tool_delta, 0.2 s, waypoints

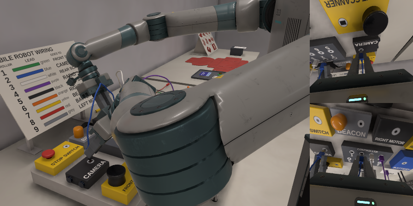R -141 401 793, 47 85 -23, 45 0 89, 16. L -182 411 620, -55 79 28, -45 0 -89, 16. Base. Camera 542, 0 39 92, 100 0 0

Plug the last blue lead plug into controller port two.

R505499508499499500484 L506500507499499499484 B500500500
